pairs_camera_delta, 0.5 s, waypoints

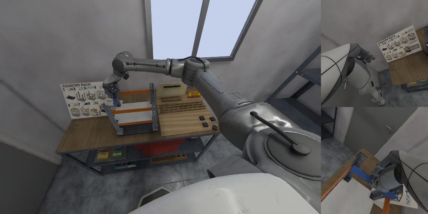R -280 -67 659, 0 69 73, -98 16 -15, 0, tips 17 44 134, 25 59 135, 7 58 135, -12 58 131. L -591 -29 251, 0 68 73, 39 67 -63, 104, tips 9 10 133, 25 -112 135, 7 -113 135, -11 -113 131. Base. Head -23 47. Camera 1599, 0 -68 -73

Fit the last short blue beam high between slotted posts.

R: position x=-33 y=+21 z=+16 rotation rx=+0.2 ry=-0.1 rz=+0.3 thumb thumb_x=-3 thumb_y=+15 thumb_z=-5 index index_x=-2 index_y=-8 index_z=-3 middle middle_x=+0 middle_y=-4 middle_z=-2 ring ring_x=+0 ring_y=+0 ring_z=+0 | L: position x=+0 y=+0 z=+0 | base forward=+0 left=+0 turn_left=+0.0 | head pan=-0.1 tilt=+0.1
